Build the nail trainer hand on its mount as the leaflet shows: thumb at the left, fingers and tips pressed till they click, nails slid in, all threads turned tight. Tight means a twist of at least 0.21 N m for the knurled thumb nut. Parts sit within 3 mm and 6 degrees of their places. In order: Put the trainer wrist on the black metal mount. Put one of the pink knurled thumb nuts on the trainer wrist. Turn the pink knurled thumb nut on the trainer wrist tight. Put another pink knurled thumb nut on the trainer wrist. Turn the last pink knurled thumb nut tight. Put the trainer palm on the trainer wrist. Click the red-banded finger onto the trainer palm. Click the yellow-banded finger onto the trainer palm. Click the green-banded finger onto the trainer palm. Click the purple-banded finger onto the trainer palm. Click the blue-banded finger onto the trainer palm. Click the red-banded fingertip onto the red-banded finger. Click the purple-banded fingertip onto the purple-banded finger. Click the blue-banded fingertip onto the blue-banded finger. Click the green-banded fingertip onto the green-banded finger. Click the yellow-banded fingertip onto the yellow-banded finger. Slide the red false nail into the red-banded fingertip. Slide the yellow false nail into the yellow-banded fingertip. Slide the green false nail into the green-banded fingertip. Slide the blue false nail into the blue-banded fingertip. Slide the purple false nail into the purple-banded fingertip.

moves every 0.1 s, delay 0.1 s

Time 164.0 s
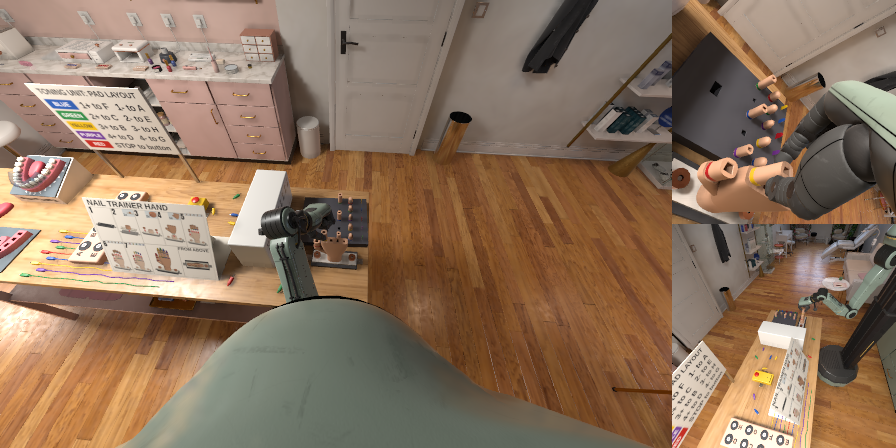C554 R491667362533594496525496597002t520541648i521571650m508553577r487551567e493661267 E494555

R500510500500504500500
R500513500500504500500
hold
hold
R502507500498498500500
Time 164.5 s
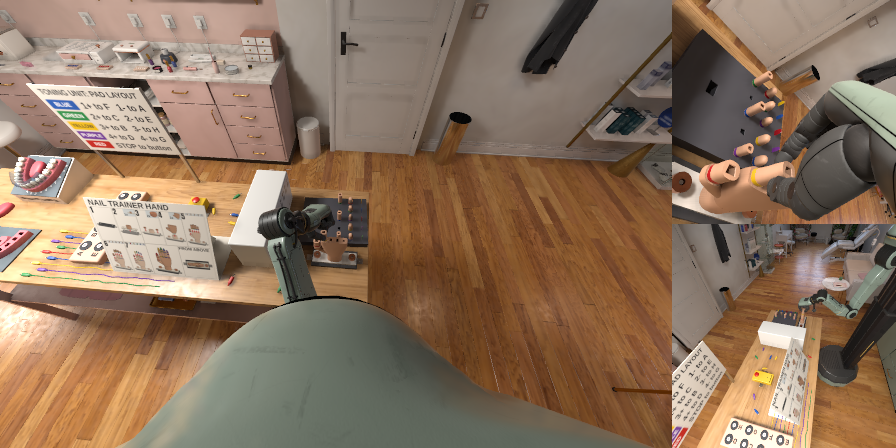C554 R490669363533594496530494595002t518541648i521572649m508553577r487551567e492661268 E494555

R502503499498496500500
R502500499499496500500
R501498499499497500500
hold
hold
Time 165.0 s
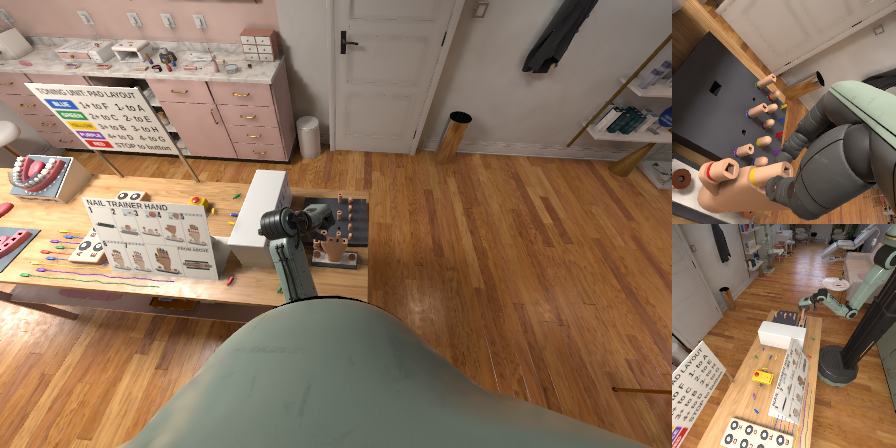C554 R491668362533594496525495597002t519541648i521571650m508553577r487551567e493661267 E494555

R500500500
R500501500t503525491i505475490m500501499r500501500
Rt501509498i502491498m500500499
Rt499500500i499500500m500499500r500499500
Rt498499500i496500500m500499501r500499500
Ri499500499
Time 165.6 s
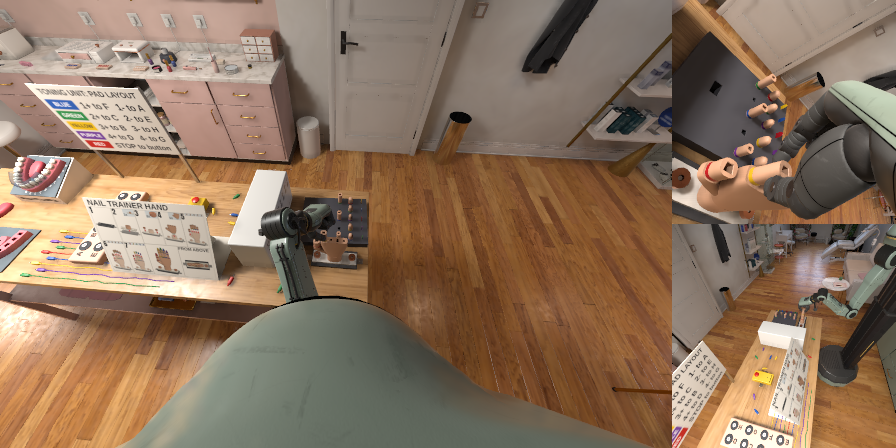C554 R491668362533594496525495597004t520540648i523573650m508553576r487551567e493661267 E494555

Rt500500499i499500499
R500501500t500498499i499503499
Rt500492500i498507500m500500502r500499503
Rt501491500i499509500m500499506r500499506
Rt500495501i499505501m500500504r500500508
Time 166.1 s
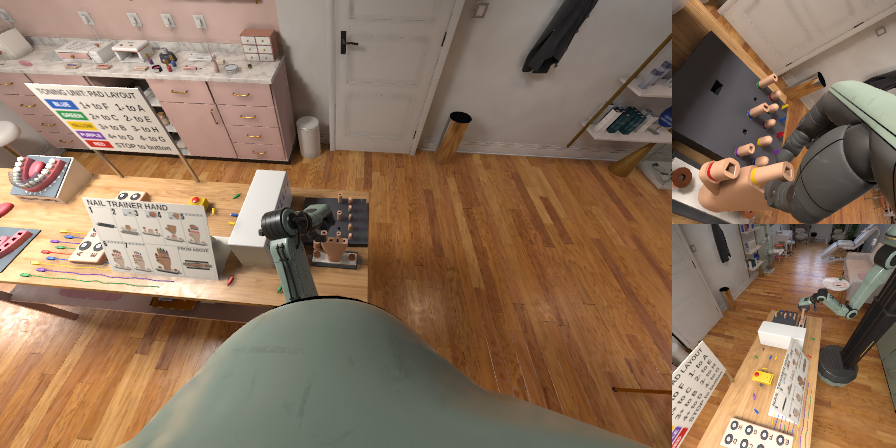C554 R491668362533594496525496597010t519536648i521577649m508553577r487550568e493661267 E494555

R500498500i500501500m500500508r500499507
R500487500i500499500r500499506
R500477502500499500500m499500506
R501478507500495499500
R503483513500492499500m500500502
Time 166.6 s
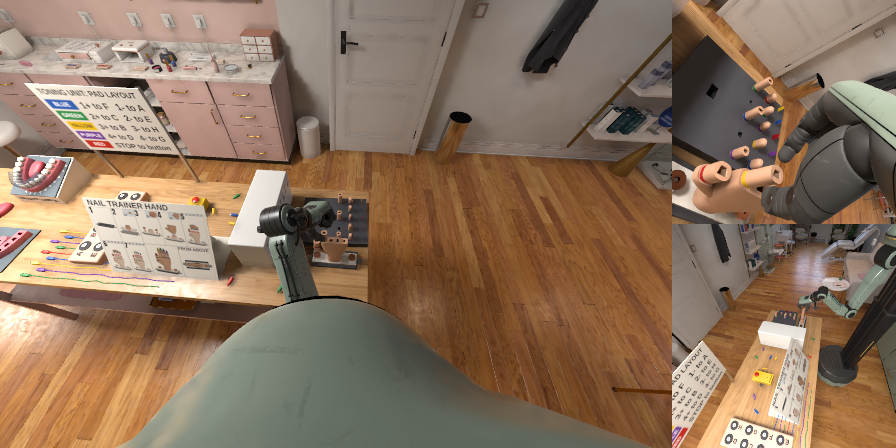C554 R491663362533594496524496597017t519531649i520582650m508552587r487548579e492660270 E494555

R504491519500488499500
R505498523500484499500
R506504523500483499500
R507506523501482499500
R507507523501482499500
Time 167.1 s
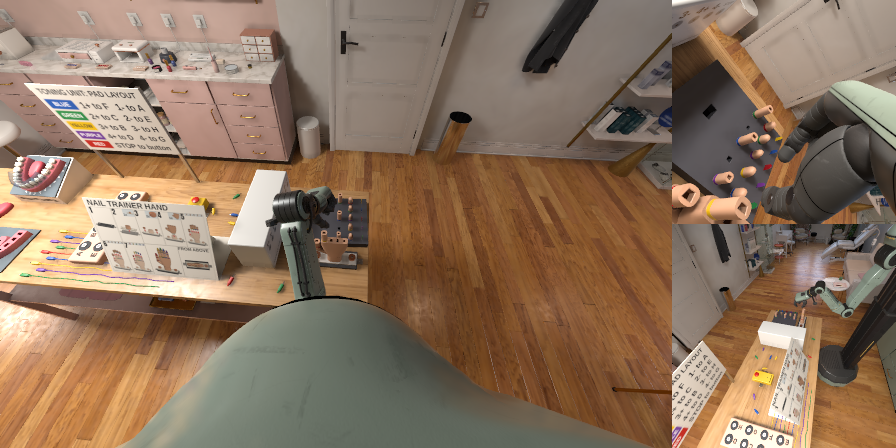C554 R493659373535593504500496600017t519531649i520582650m508552589r487549579e493659275 E494555

R506509523501482499500
R506510523502482499500
R507511522502482499500
R507511522502482499500
R507511522501482499500
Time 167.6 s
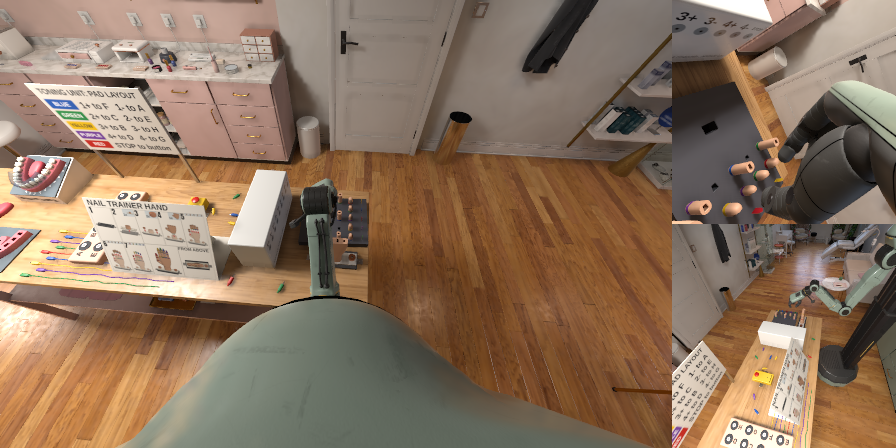C554 R496664386534592517466495594017t519531649i520582650m508552589r487549579e498658278 E494555

R507511522501482499500
R507511522502482499500
R506512522502482499500
R506512522502482500500
R507512522501482500500
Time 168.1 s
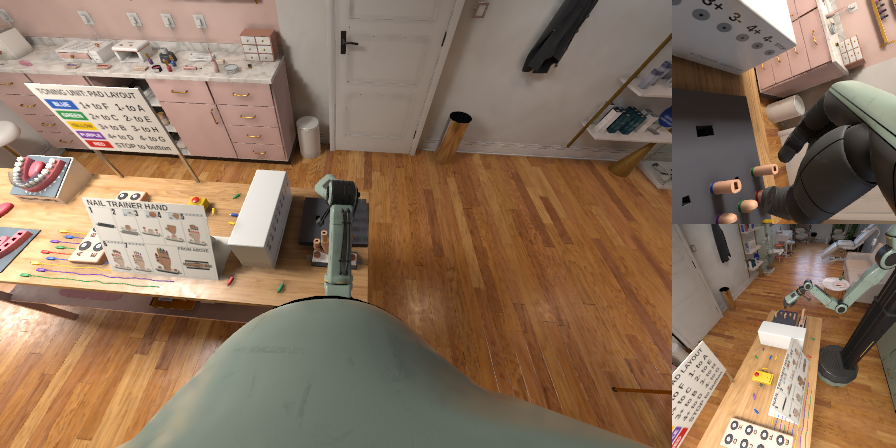C554 R500670399529591530436495577017t519531649i520582650m508552589r487549579e502656285 E494555

R507511522501482500500
R507511522502482500500
R507511522502482500500
R507510522501483500500
R506510522501483500500
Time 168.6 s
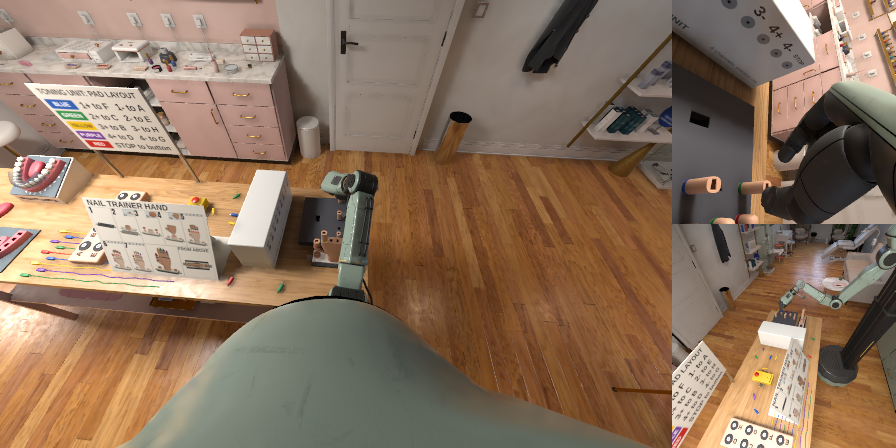C554 R503676412517590540414494550017t519531649i520582650m508552589r487549579e508650297 E494555

R506511522502482500500
R506511522502482500500
R505511519501484500500
R504510517501487500500
R503513513501489500500
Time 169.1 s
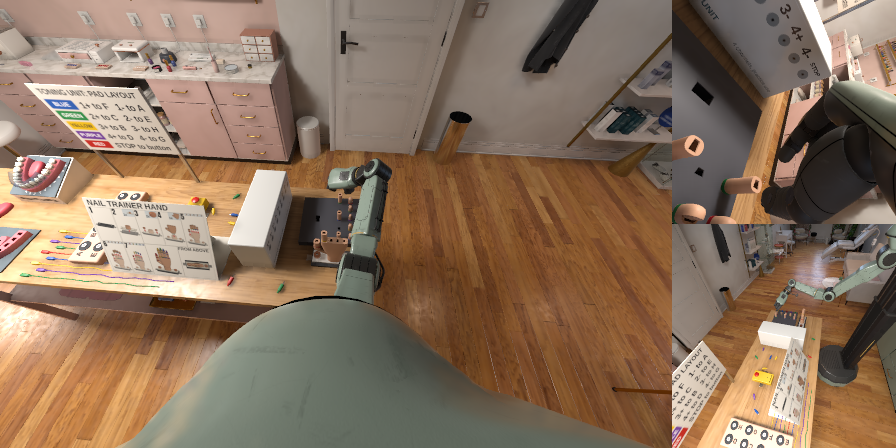C554 R505682425503589546402493519017t519531649i520582650m508552589r487549579e515637314 E494555

R501519509501492500500
R500523506501495500500
R501525503
R500523501
R500514500
